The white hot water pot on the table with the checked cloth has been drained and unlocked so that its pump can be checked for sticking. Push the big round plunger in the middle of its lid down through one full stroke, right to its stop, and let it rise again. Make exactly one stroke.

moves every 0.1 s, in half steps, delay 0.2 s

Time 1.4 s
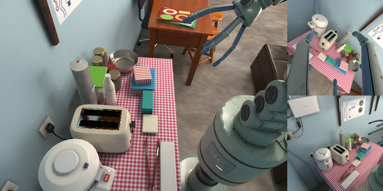C552 R552598392427568492514527595183t500400692i595469692m559581692r441581692l405469692e615527350

hold
Rt500511505i495502503m497495503r503495503l505502503
Rt500553514i474508510m484478510r516478510l526508510
Rt500597508i444518514m465452514r535452514l556518514
Rt500623482i434521510m457441509r543441509l566521510
Rt500606459i443519501m465452501r535452501l557519501
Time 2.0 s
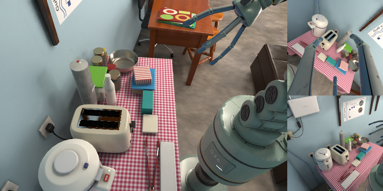C552 R552598392427568492514527595136t500440704i578475699m548566699r452566699l422475699e615527350

Rt500560466i469510498m482475498r518475498l531510498
Rt500513491m494492499r506492499
Ri496501498m498498499r502498499l504501498
Rt500481513i494502488m496495488r504495488l506502488
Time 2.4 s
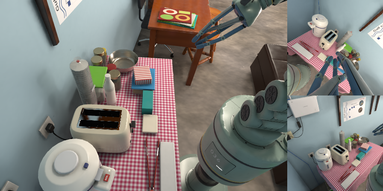C552 R552598392427568492514527595048t500565667i512496704m508510704r492510704l488496704e615527350

Rt500460520i497501461m498497461r502497461l503501461
Rt500450518i501500440m500500439r500500439l499500440
Rt500466508i509497447m504506446r496506446l491497447
Rt500471510
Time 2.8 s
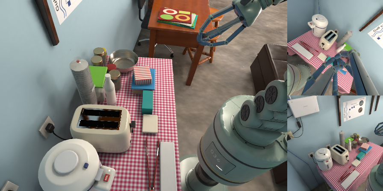C552 R552598392427568492514527595020t500532687i506498676m505507678r495507678l494498676e615527350

Rt500462520m498497483r502497483
Rt500491500i502499497m501501495r499501495l498499497
Rt500494500i501500498l499500498
R487500499t500495501
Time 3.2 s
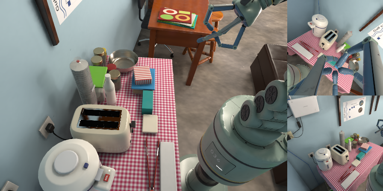C552 R552598392427568492514527595011t500506692i514495635m508512637r492512637l486495635e615527350

R468500499499502498500t500497501e496500500
R445498494498502497500e485500498
R426498487498502497500
R412502480499504494500
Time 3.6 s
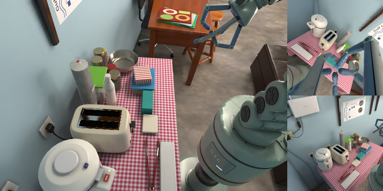C552 R548598392428568492515527595009t500500692i515495633m509513633r491513633l485495633e614527350

R402506472499506494500
R398508462498506497500
R400508456498504497500e431508465
R403510450498504497500
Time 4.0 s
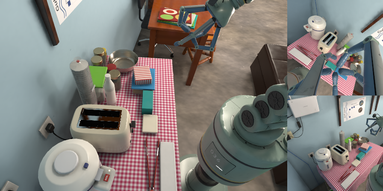C552 R529599387431572492518528594009t500500692i515495633m509513633r491513633l485495633e603527348

R405514446498506497500
R410516443498506497500
R412518439497504495500
R413522436497504495500e440524457
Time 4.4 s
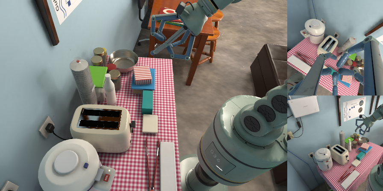C552 R508602377434575493523529593009t500500692i515495633m509513633r491513633l485495633e588529341

R415524435498506497500e441528454
R417524434498506497500e446530456
R419524430498504497500e448530462
R421526429496504498500e450530465
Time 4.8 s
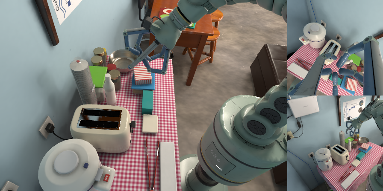C552 R490607363437578493527530592009t500500692i515495633m509513633r491513633l485495633e575534332

R423528430495504496500e449532468
R423528430496504498500
R425532429496504498500
R426534426496504498500
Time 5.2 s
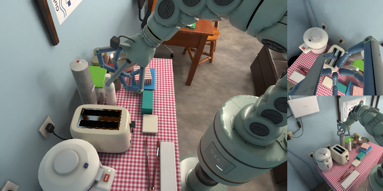C552 R473613349441581493531530590009t500500692i515495633m509513633r491513633l485495633e563541324

R427536428495504496500
R428538427495504496500
R429540429494502499500
R434544428494502499500
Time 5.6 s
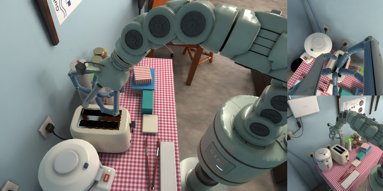C552 R458621333445583494536530588009t500500692i515495633m509513633r491513633l485495633e551548320

R435546430493502497500
R438550435493502497500e435534524
R443550443492502498500e434536522
R453554451493502497500
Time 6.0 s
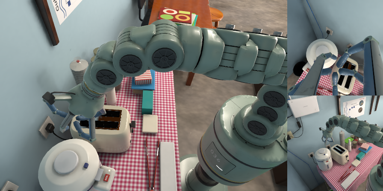C552 R444630319448585495540529587009t500500692i515495633m509513633r491513633l485495633e539557323

R462542465494500499500
R472536475496500500500
R480530487
R490522495498502501500
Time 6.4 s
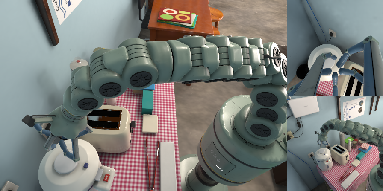C552 R435640309451587492542531585009t500500692i515495633m509513633r491513633l485495633e526566327

hold
hold
hold
hold
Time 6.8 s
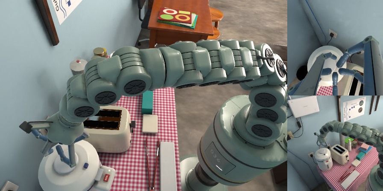C552 R433643308450586492542532585009t500500692i515495633m509513633r491513633l485495633e523569327

R505516497
R508532495
R508540495e505520492
R504538495e500522496
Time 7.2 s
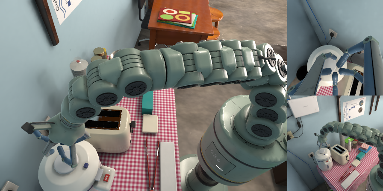C552 R434646307450586492542532585009t500500692i515495633m509513633r491513633l485495633e523570326

R503536498e501514490
R502532499e498506485
R501528502500500500500e497504488
R500524500
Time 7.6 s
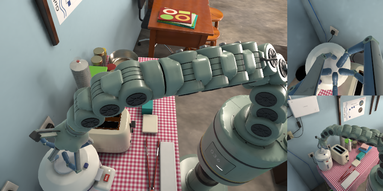C552 R435654306450586492542532585009t500500692i515495633m509513633r491513633l485495633e524573325

R502526499
R502528499
hold
R503516501
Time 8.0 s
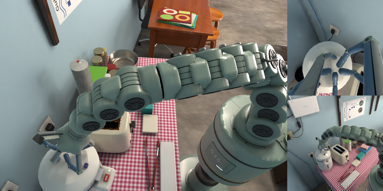C552 R435658307450586492542533585009t500500691i515495633m509513633r491513633l485495633e523574323

hold
Rt500499502
R502512499
R502502499
R502488499
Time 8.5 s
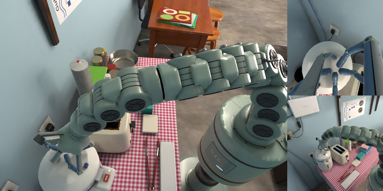C552 R435658307449586492542533585009t500500691i515495633m509513633r491513633l485495633e523575323

R500470500
R503458501
R506446501
R514434503
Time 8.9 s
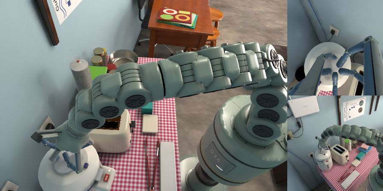C552 R435653307450586492542532585009t500500692i515495633m509513633r491513633l485495633e524573323

R532428506t500500499
R546430509e550446483
R552444508e552454477
R545462507
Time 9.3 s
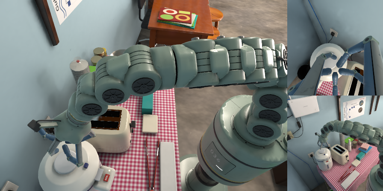C552 R440640308450586491542533585009t500500692i515495633m509513633r491513633l485495633e529564322

R528482504
R512494500
hold
hold
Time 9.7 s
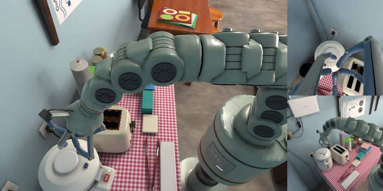C552 R447633309450586491542533585009t500500691i515495633m509513633r491513633l485495633e538556317

hold
hold
hold
hold
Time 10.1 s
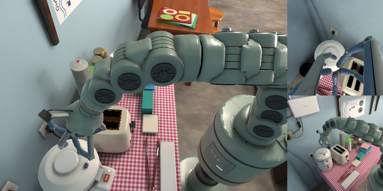C552 R447633309450586492542532585009t500500691i515495633m509513633r491513633l485495633e538556317

hold
hold
hold
hold
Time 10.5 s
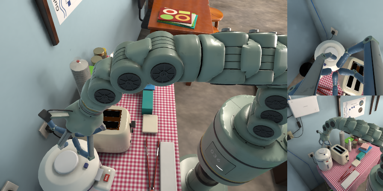C552 R447633309450586492542532585009t500500691i515495633m509513633r491513633l485495633e538556317

hold
hold
hold
hold
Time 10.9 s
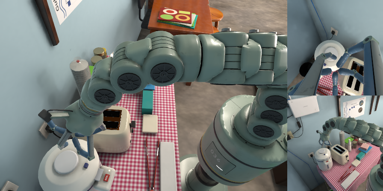C552 R447633309450586492542532585009t500500691i515495633m509513633r491513633l485495633e538556317

done
